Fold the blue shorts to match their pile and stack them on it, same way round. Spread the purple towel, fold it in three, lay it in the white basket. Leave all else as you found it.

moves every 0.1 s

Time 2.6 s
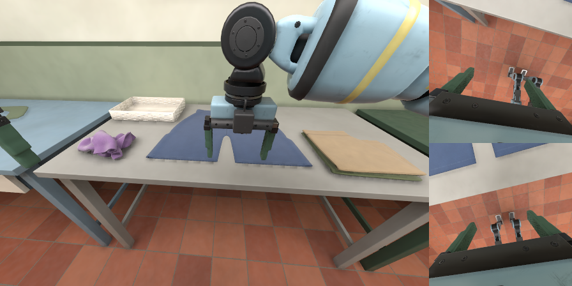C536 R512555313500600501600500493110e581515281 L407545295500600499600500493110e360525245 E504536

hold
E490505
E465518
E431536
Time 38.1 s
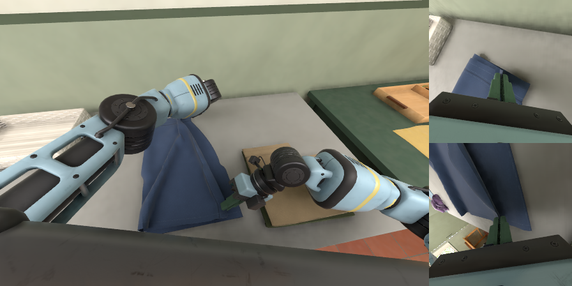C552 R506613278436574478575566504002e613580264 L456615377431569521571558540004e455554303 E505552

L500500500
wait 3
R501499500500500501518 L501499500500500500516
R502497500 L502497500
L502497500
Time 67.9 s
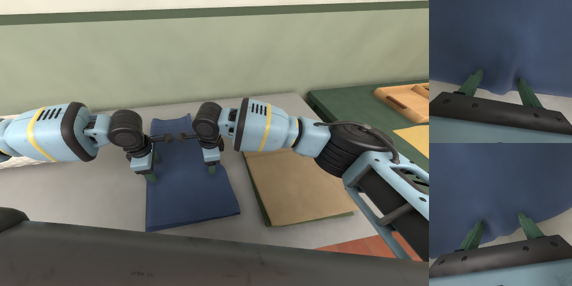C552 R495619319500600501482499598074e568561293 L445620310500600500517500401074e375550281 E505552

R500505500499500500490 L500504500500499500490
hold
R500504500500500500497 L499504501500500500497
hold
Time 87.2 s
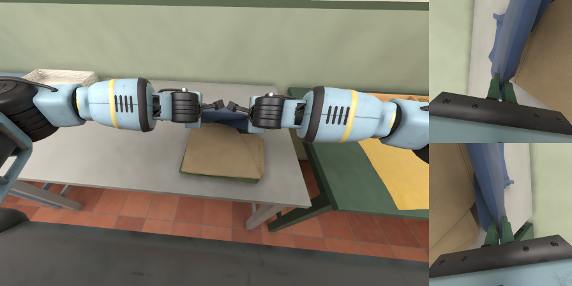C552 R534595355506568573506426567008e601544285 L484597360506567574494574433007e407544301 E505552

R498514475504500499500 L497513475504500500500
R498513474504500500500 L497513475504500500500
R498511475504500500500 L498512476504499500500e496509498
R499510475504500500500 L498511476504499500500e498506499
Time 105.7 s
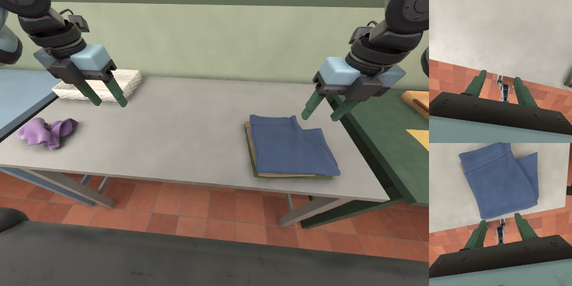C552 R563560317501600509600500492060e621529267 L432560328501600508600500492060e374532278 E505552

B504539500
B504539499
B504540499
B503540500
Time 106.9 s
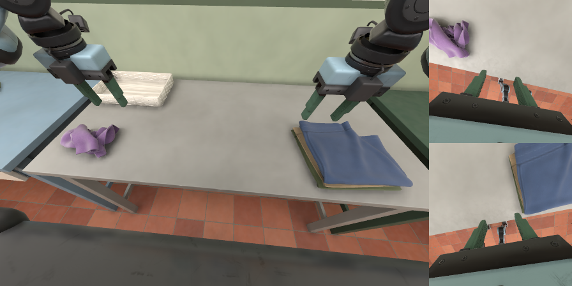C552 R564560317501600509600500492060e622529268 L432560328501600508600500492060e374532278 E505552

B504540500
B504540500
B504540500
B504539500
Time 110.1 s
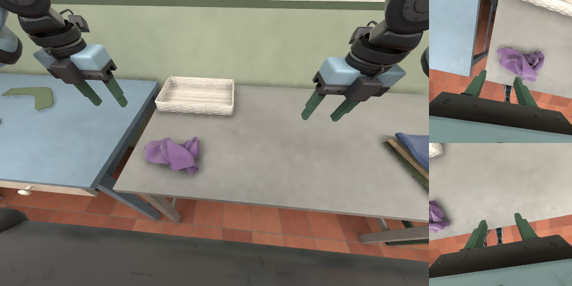C552 R564560317501600509600500492060e621529267 L432560328501600508600500492060e374532278 E505552

hold
hold
hold
E508500
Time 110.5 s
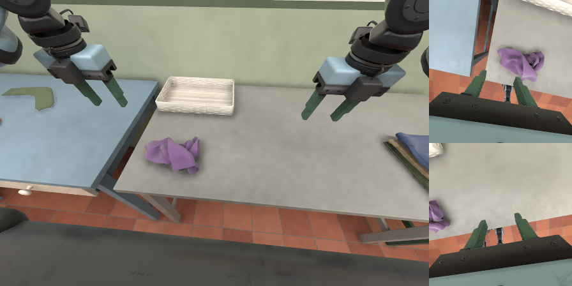C552 R564560317501600509600500492060e621529267 L432560328501600508600500492060e374532279 E505552

E522500
E531500
E526500
hold
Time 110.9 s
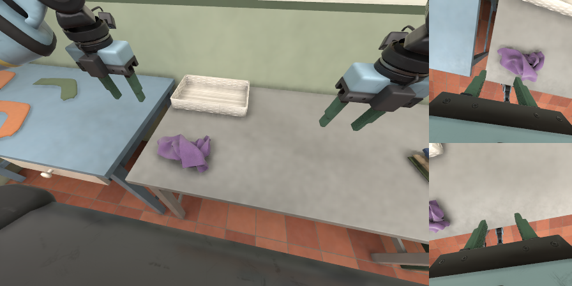C552 R573560309502600509598500481060e625529254 L443560334502600508598500481060e380532292 E511552

hold
hold
hold
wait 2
L505500498502505503500
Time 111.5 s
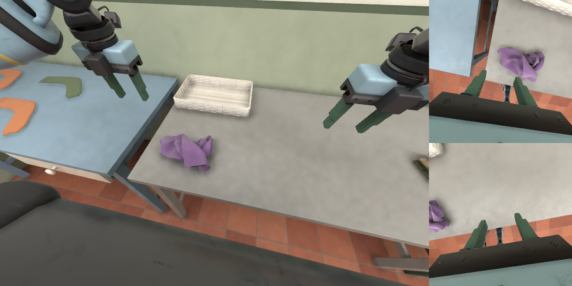C552 R573560308502600509598500480060e625529252 L444560335502600508598500480060e380532293 E512552

L511500495505509506500e507491504
L514500493506512507500e508488504
L515500493507513508500e509486504
L515502493507513508500e510488505
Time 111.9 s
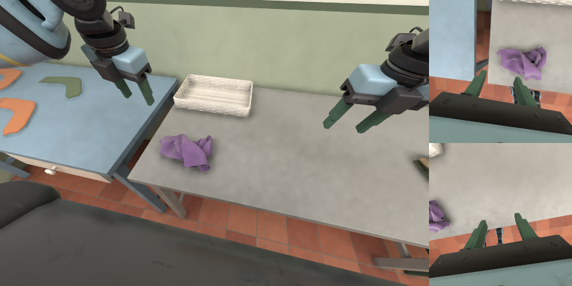C552 R573560308502600509598500480060e625530252 L448560333495599515594510466060e384527295 E512552

L516501493507514508500e513487506
L517503492507514509500e514489507
L518503492508515509500e515486506
L518503492508515509500e515484505
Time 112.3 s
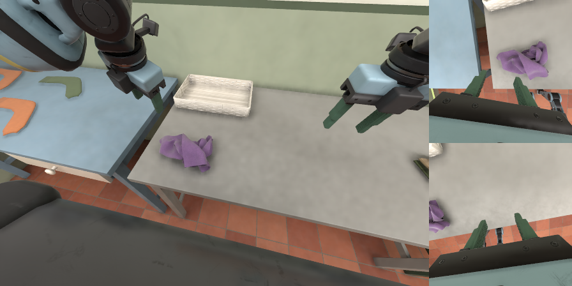C552 R573560308502600509598500480060e625529252 L457562329486594530580529448060e389522298 E512552

L517504491507515509497e517487506
L518506491507515509500e517490507
L518506491508514509500e519484505
L517507491507514509500e518486505
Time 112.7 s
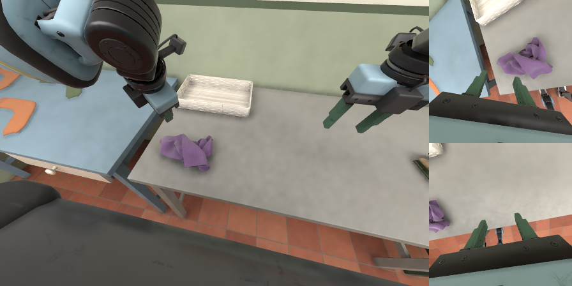C552 R573560308502600509598500480060e625529252 L464564325482588544562545436057e397516300 E512552

L516508491507513508500e520491506
L516509491506513508500
L515510491506512508500
L514511491506511507500
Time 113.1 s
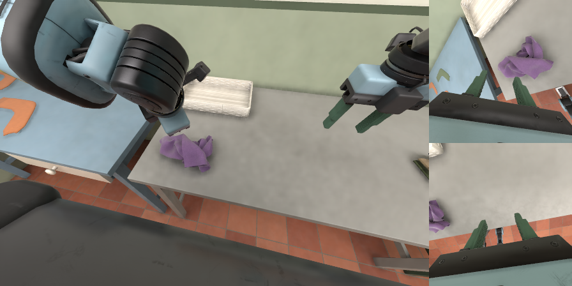C552 R573560308502600509598500480060e625529252 L471568321481580556542558431057e406513303 E512552

L512512491505510506500
L511513491504510505500e519494503
L510513491504509505500e521489501
L509513491504507505500e521493503
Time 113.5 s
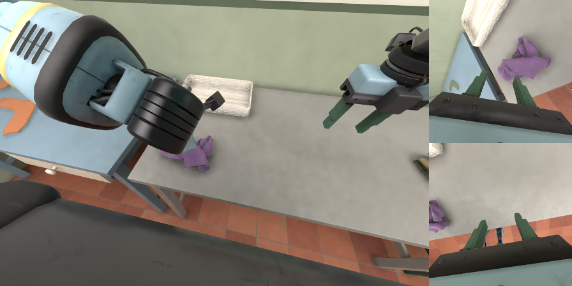C552 R573560308502600509598500480060e625529252 L476573317483574565526567430057e415511305 E512552

L508514492503506504500e518501505
L506515492503505503500e516506506
L504515492502505502500e515506504
L503515492501504502500e516498501
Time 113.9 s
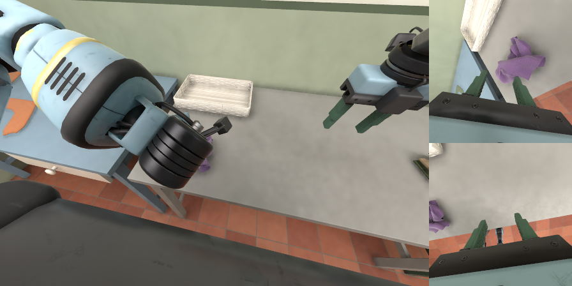C552 R573560308502600509598500480060e625529252 L479580314485571569517571431057e423512307 E512552

L502515493501502502500e518494500
L502515493501501501500e517498501
L500515494
L499518494500501500500
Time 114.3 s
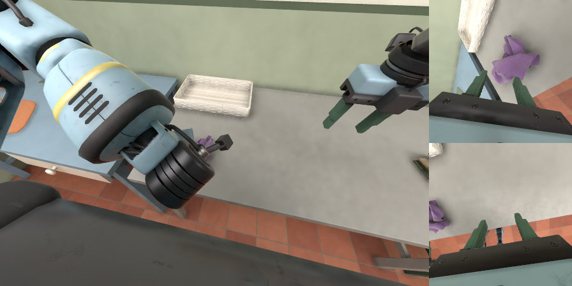C552 R573560308502600509598500480060e625530252 L479586311486569571514572432057e429512308 E512552

L499520494
L499521495
L499522495
L499522496
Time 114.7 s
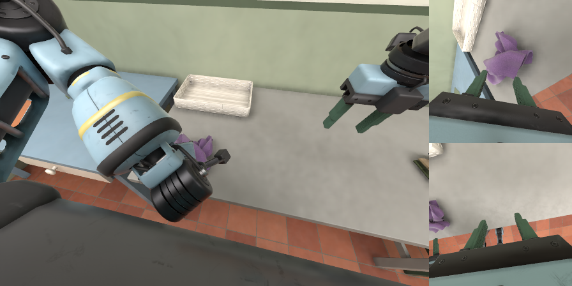C552 R573560308502600509598500480060e625529252 L479596308486569571514572432057e433519311 E512552

L499519496
L499511498
hold
hold
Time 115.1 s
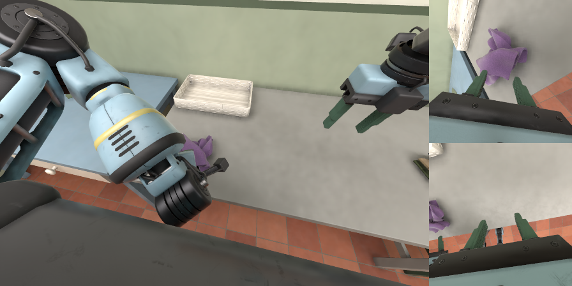C552 R573560308502600509598500480060e625529252 L479601307486569571514572432057e436523312 E512552

hold
L497504504
L495508508
L494510509e495500500
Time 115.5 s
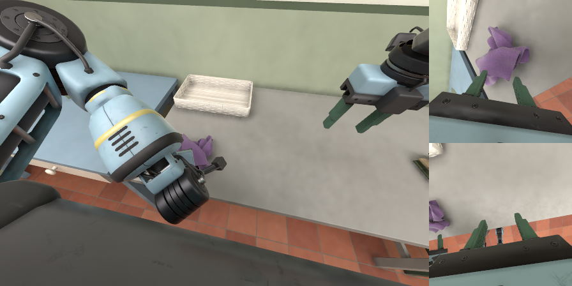C552 R573560308502600509598500480060e625529252 L477603309486569571514572432057e434524312 E512552

L496510509e494501501
L498510510e495503501
L498510510e495506501
L499505507
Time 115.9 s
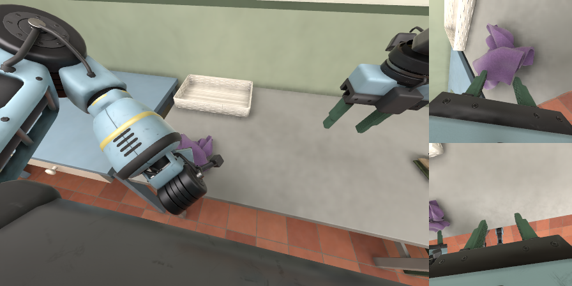C552 R573560308502600509598500480060e625529252 L476607313486569571513572432057e432525312 E512552

hold
hold
hold
L500500500500500500481
hold
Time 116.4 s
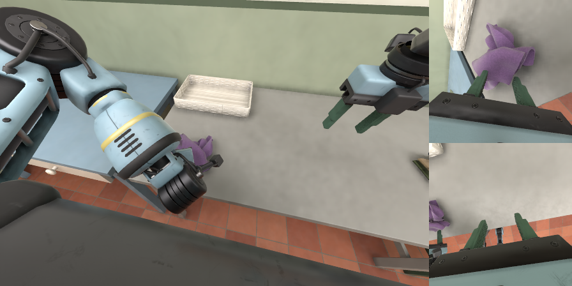C552 R573561308502600509598500480060e625530252 L476608314486569571514572432054e432526312 E512552

hold
hold
L500500500500500500482
hold
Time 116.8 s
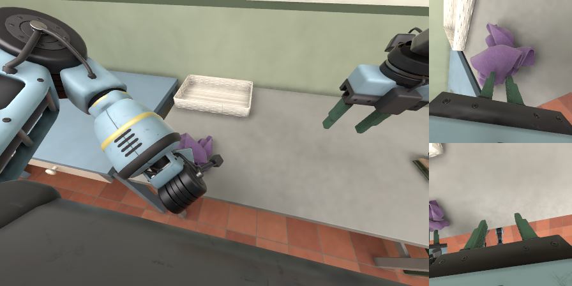C552 R573561308502600509598500480060e625530252 L476608314486569571514572432020e432526312 E512552

hold
hold
L500500500500500500490
L500500500500500500490
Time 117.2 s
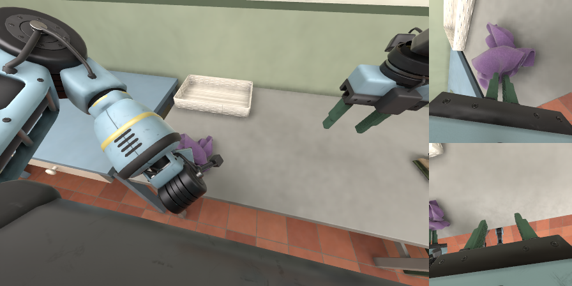C552 R573561308502600509598500480060e625530252 L476608314486569571514572432010e431526312 E512552

L500500500500500500495
L500500500500500500495
L500500500500500500495
hold
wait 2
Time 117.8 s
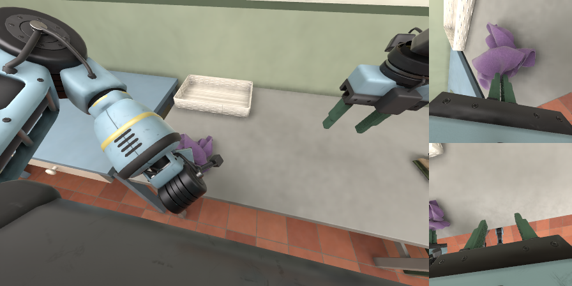C552 R573561308502600509598500480060e625530252 L476608314486569571514572432004e431526312 E512552

hold
hold
L500500500500500500490
hold
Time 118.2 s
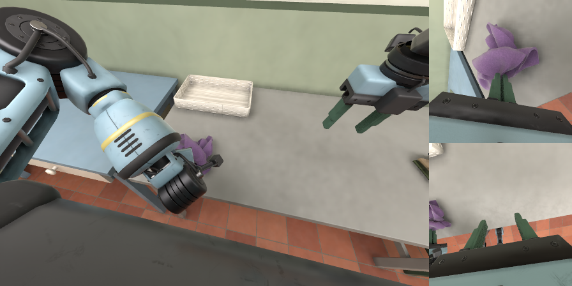C552 R573561308502600509598500480060e625530252 L476608314486569571513572432003e432526312 E512552

hold
hold
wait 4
L501491502
L501482504
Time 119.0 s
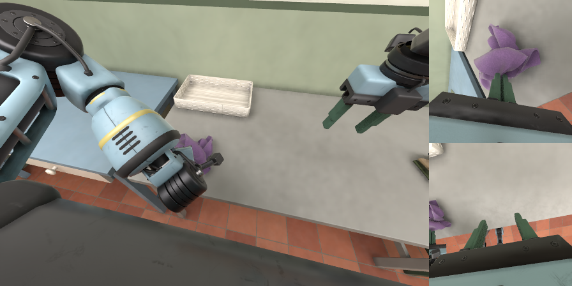C552 R573561308502600509598500480060e625530252 L476605314486569571513572432003e431525312 E512552

L502477505499501500500
L503475506
L504472507500501500500e491477492
L504471508500502500500e490475490
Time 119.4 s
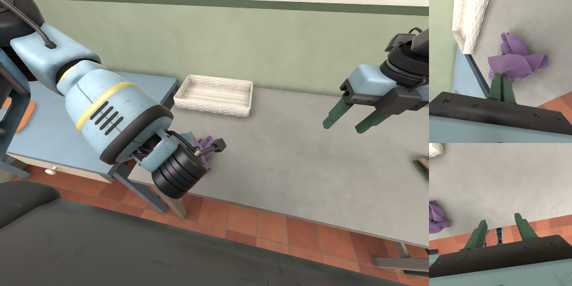C552 R573561308502600509598500480060e625529252 L478594317487570571512572431003e426516309 E512552

L505470508500503500500e487478490
L506469509500503500500
L507467511500503500500
L509466511501503500500
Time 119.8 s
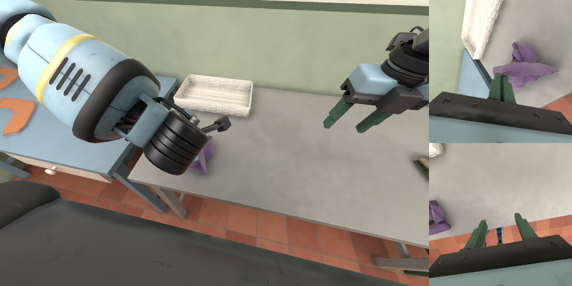C552 R573560308502600509598500480060e625529252 L480581321490570571509572431003e421507305 E512552

L512466511501504500500
L514465512501505500500
L515465513502506500500e493492494
L515465513502507500500e492496496
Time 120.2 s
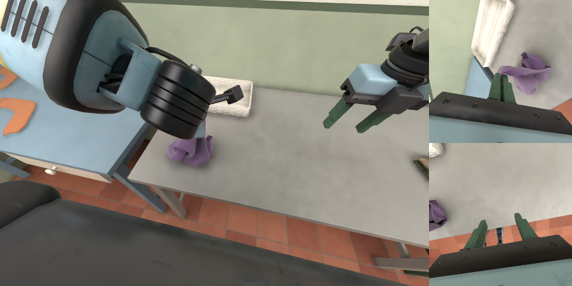C552 R573560308502600509598500480060e625529252 L486566326495568573504573432003e417501301 E512552

L516465513502507500500e494499498
L518465513503507500500e498503501
L518466513503507500500
L517467514502507500500
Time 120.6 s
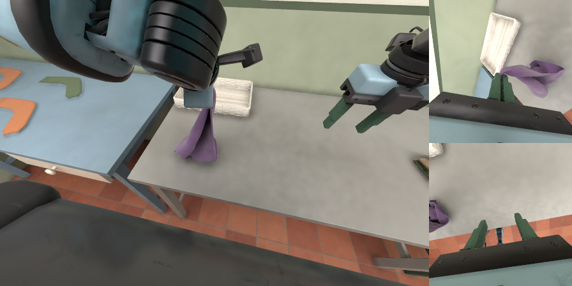C552 R573560308502600509598500480060e625529252 L494549333504566575496575434003e416501301 E512552

L517467513502508500500
L517467512503508500500e501503502
L516469512503508499500
L516471513503508499500
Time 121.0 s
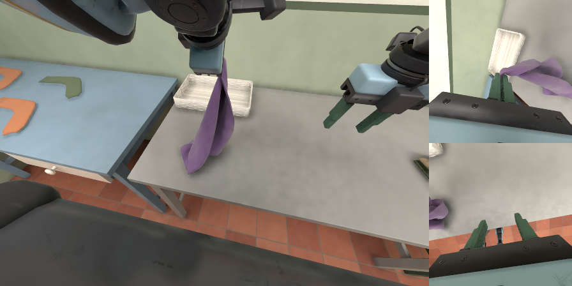C552 R573560308502600509598500480060e625529252 L501535338514563576489577438003e416501301 E512552

L516472512503509499500
L515474510503509500500
L514475510503508499500
L514477509503508499500
